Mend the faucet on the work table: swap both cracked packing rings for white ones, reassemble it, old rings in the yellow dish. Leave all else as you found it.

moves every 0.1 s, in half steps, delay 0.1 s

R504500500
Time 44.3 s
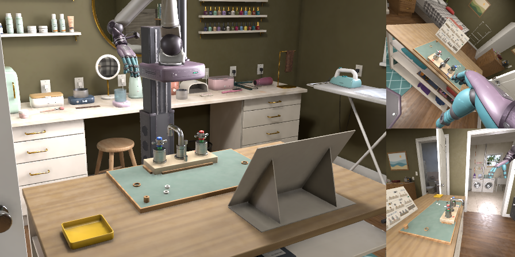C517 R427578745500600500560500420096t515488623i521606624m504606625r487607622l472604602e469465780

hold
Ri501500500r500489501l500498501
Ri502500500m501500500r500458494l502476507
Rm502500500r502437467l506446496
Rm502500500r503449447l507439468
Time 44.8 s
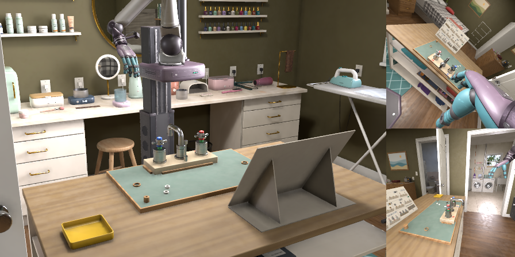C517 R427578745500600500560500420096t515488623i522605624m504606625r487578620l473590608e469465780

Ri501500500r502476456l504462454
Rr501496479l502488463
Rl500500483
Rr500501495l501500494
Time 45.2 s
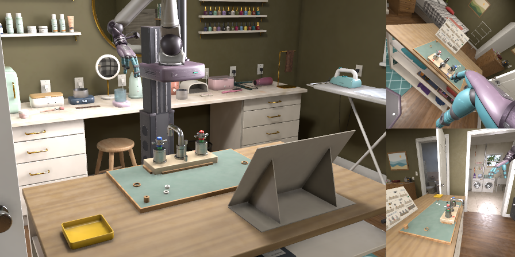C517 R427578745500600500560500420096t515488623i524605624m506606625r490539571l478539563e469465780

B501497499
Rr500500498 B501490498
Rr500500499 B502480495
B504469493
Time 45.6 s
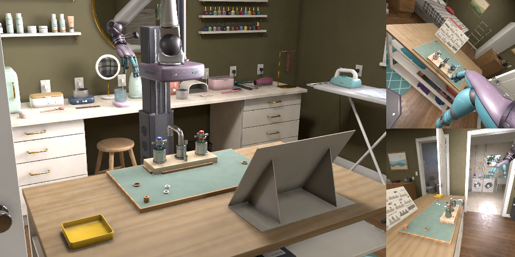C517 R426578744500600500560500420096t515488623i524605624m506606625r490540567l479539559e468465780

B506459490
B507451488
B508444486
B508438486
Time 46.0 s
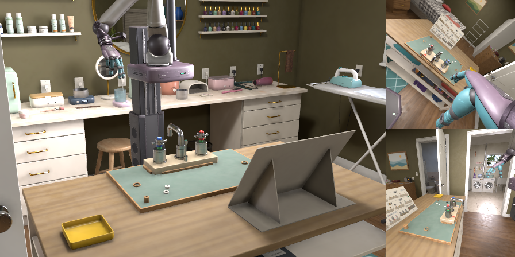C517 R409578733501600500557500418096t515488623i524605624m506606625r490540566l479539559e456465770

B507433487
B505430487
B505429486
B505428485
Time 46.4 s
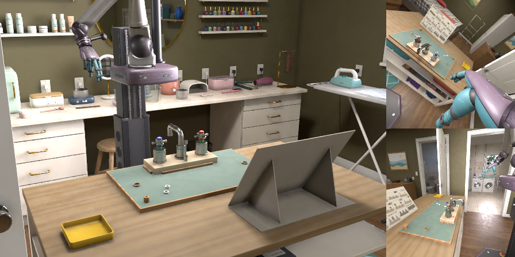C517 R387578716500600500554500416096t515488623i524605624m506606625r490540566l479539559e436464754

B506429485
B506432486
B507438487
B505442488
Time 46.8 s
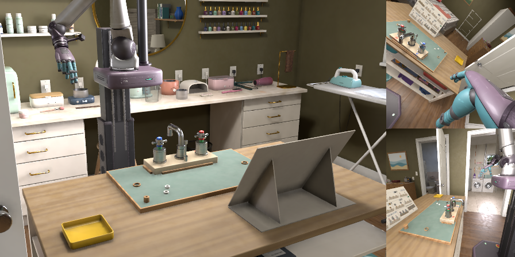C517 R368577701499600500551500414096t515488623i524605624m506606625r490540566l479539559e411465735

B504448489
B504457490
B504467492
B503477495
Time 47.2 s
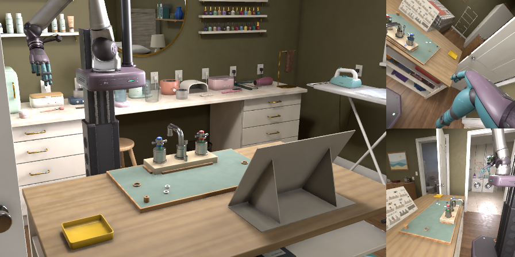C517 R342578690501600500548500412096t515488623i524605624m506606625r490540566l479539559e391465720

B502487497
hold
hold
hold
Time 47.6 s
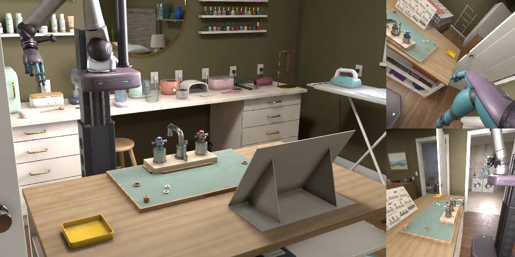C517 R338578687500600500547500412096t515488623i524605624m506606625r490540566l479539559e385465716

hold
hold
hold
hold
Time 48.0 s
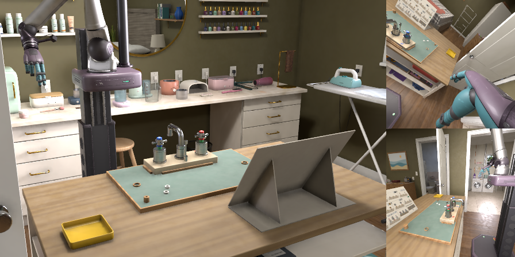C517 R339578687500600500547500412096t515488623i524605624m506606625r490540566l479539559e385465716

hold
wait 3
R500498500e507506511
Re509510518
Re512514524
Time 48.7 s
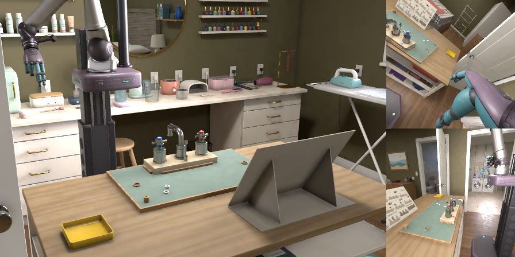C517 R339578687500600500547500412096t515488623i524605624m506606625r490540566l479539559e385465716

Re513516528
Re514520530
Re515522533
Re516526537
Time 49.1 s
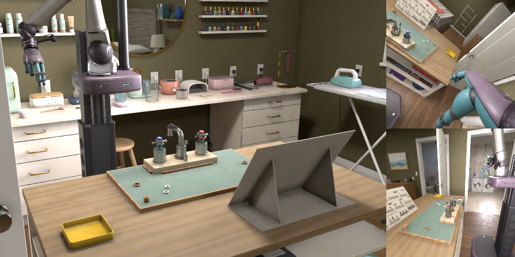C517 R339578687500600500547500412096t515488623i524605624m506606625r490540566l479539559e387468720

Re517530543
Re518534547
Re517538551
R500498502e518542553
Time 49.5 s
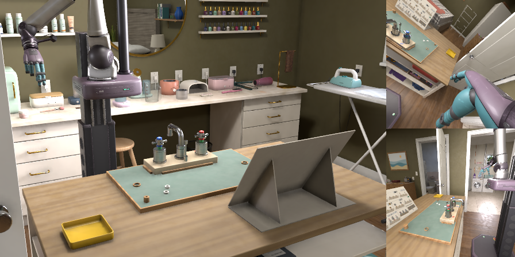C517 R339578687500600500547500412096t515488623i524605624m506606625r490540566l479539559e389472726

Re517546558
Re515550558
Re513554561
Re511556561
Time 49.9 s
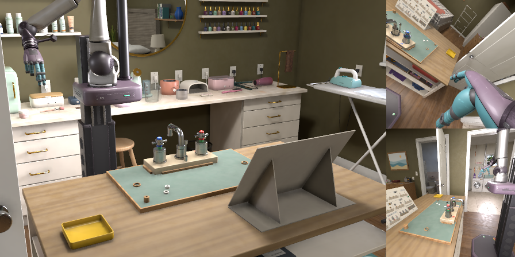C517 R339578687500600500547500412096t515488623i524605624m506606625r490540566l479539559e392478734

Re510558557
Re509560553
Re508562549
Re508564548
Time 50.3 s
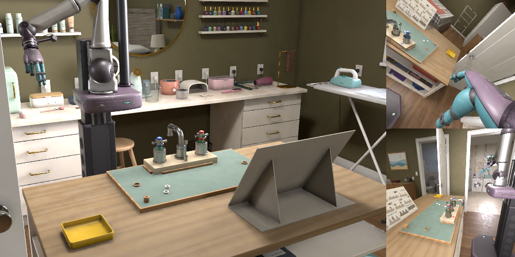C517 R339577687500600500547500412096t515488623i524605624m506606625r490540566l479539559e394487743

Re507564544
Re506564540
Re505564534
Re504564530
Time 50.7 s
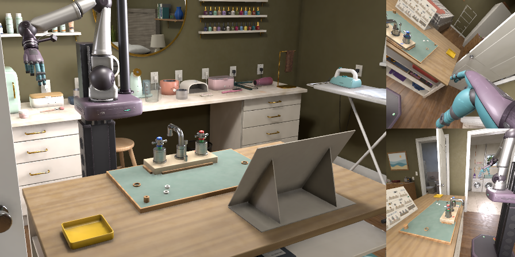C517 R339577687500600500547500412096t515488623i524605624m506606625r490540566l479539559e395496750

Re503564528
Re504564524
Re503564520
Re503564518
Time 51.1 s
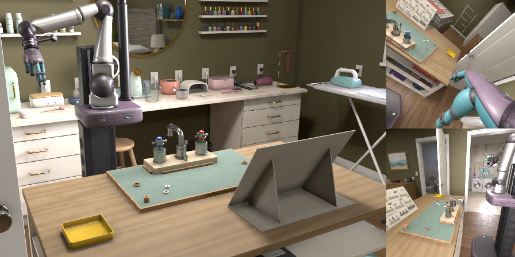C517 R339577687500600500547500412096t515488623i524605624m506606625r490540566l479539559e395506754

Re502564514
Re501564512
Re501564510
Re500562506
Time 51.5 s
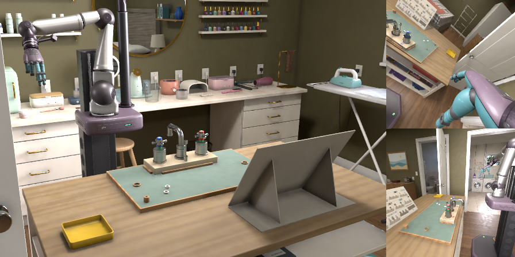C517 R339577687500600500547500412096t515488623i524605624m506606625r490540566l479539559e396516757

Re501560504
Re500560500
Re500560498
R500502500e499560496
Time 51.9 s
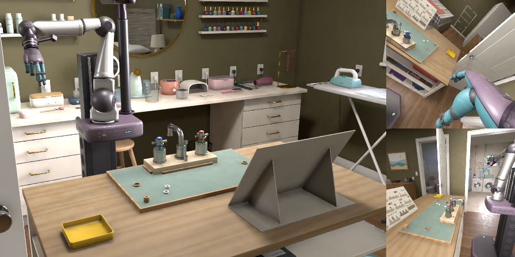C517 R339577687500600500547500412096t515488623i524605624m506606625r490540566l479539559e396525758

Re499554496
Re499548494
Re499540494
Re499536494
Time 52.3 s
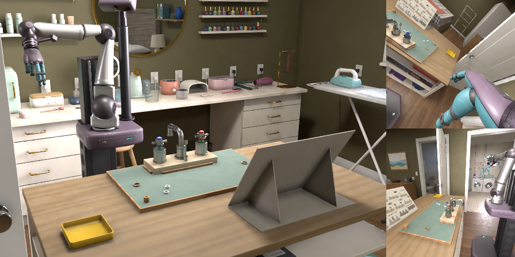C517 R339577687500600500547500412096t515488623i524605624m506606625r490540566l479539559e396533757

Re499532494
hold
Re499522496
hold
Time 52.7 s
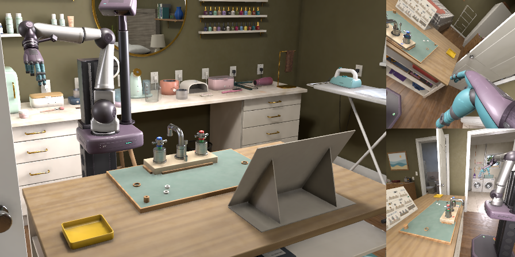C517 R339578687500600500547500412096t515488623i524605624m506606625r490540566l479539559e396538757

Re499518496
R500502500
hold
hold
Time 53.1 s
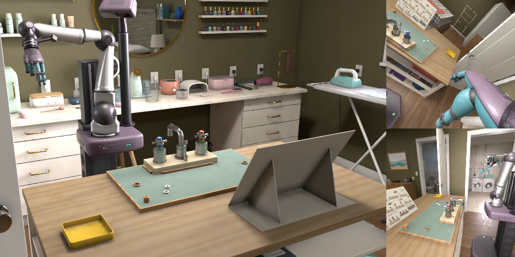C517 R339578687500600500547500412096t515488623i524605624m506606625r490540566l479539559e395541756

hold
R511502477500498500500t500504501i500494501m500495500
R525502452500494500500t500512501i500485501m500488500
R545504410500488500500t500511501i500486501m500488500
R563506377500484500500t500513500i500489500m500488500
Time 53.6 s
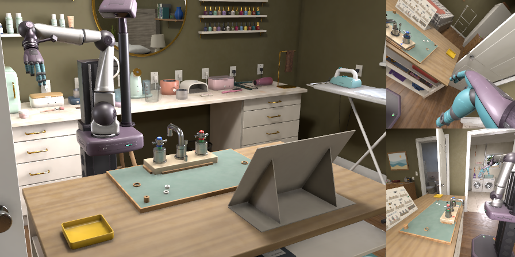C517 R340578685500600500548500412092t515493624i524598626m506601625r490540566l479539559e395541755

R580508352500480500500t500512500i500489500m500488500
R594508342500478500500t500513500i500489500m500488500
R611512346500476500500t500512500i500491500m500488500
R627516358500476500500t500512499i500496499m500495499r500500499l500501499
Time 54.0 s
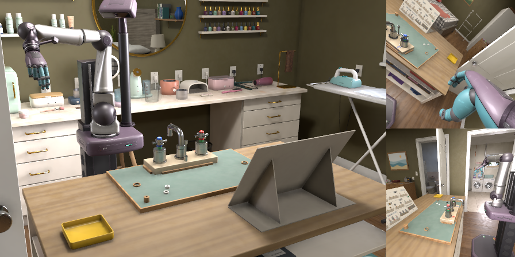C517 R348578669500600500554500416064t515506624i524584626m506587625r490540566l479539559e394540747

R647522380498476500500t500502500i500498500m500496500r500500499l500501500
R664526405498476499500t500506499i500495499m500495499
R677530432498476499500t502522495i499486498m500486497r500500498l500500499
R685532455498476499500t500499500i500501500m501500500r500500501l500500501
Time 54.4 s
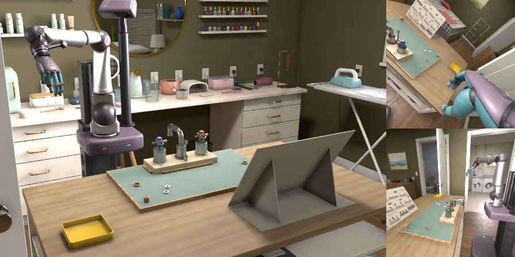C517 R370581646500600501566501425045t515517624i524577625m506578625r490540566l479540559e393540739

R690534474498476500500i500505501m500504501r500500501
R691534488498476500500
R692534499500478500500
R691534505500478498500
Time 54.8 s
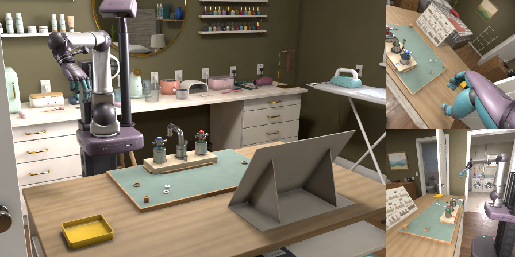C517 R398586640500600500575501433044t515518624i523577625m506577625r490540566l478539560e393540741

R691532513500478498500
R691532520500478498500
R689532530500480498500
R687534537500480500500
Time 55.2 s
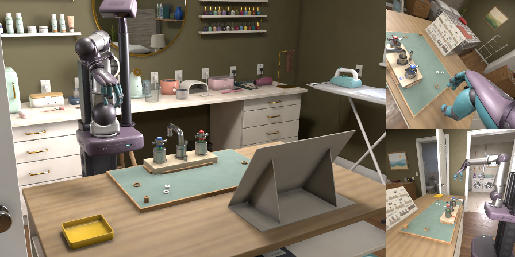C517 R427591640500600500582500442046t515516624i523577626m506577625r490540566l478539560e393540741

R684536548500480498500
R680538559500480498500
R675540571500480498500
R670542583498480499500
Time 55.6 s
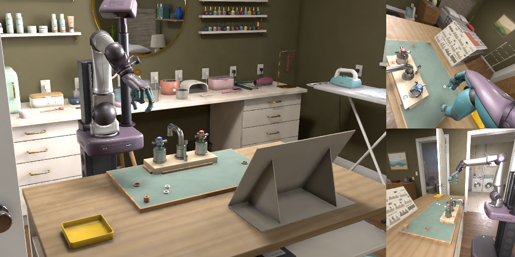C517 R455597646500600501587501451046t515516624i523577626m506577625r490540566l478539560e395540737

R664544594500480500500
R659546604500480498500
R652548612500482500500
R649548615500482498500
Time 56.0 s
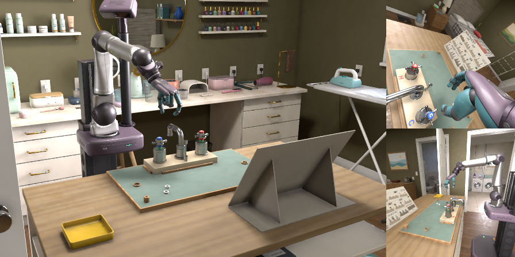C517 R478603657499600500591501459046t515516624i523577626m506577625r490540566l478539560e398540734

R643552614500482498500
R632558607500484498500
R599566582500488498500
R563568554500492498500
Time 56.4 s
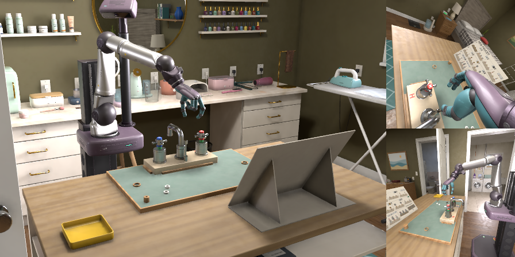C517 R503611676499600500595501469046t515516624i523577626m506577625r490540566l478539560e405541730

R530550528
R509530512
hold
hold
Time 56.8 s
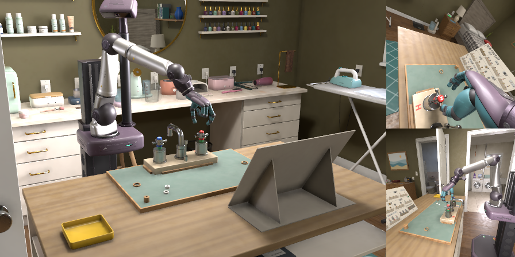C517 R511620682500600500596500472046t515516624i523577626m506577625r490540566l478539560e410542728

hold
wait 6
R496496501
hold
hold
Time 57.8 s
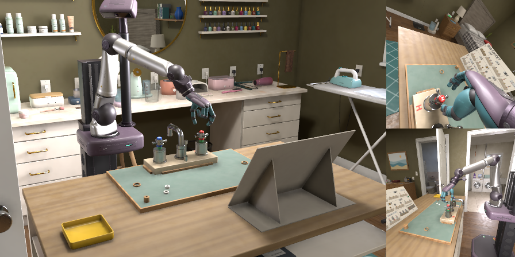C517 R512621683500600500596500473046t515516624i523577626m506577625r490540566l478539560e410542728

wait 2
R498502499
R497508497500502500500
R499522496
R497538497
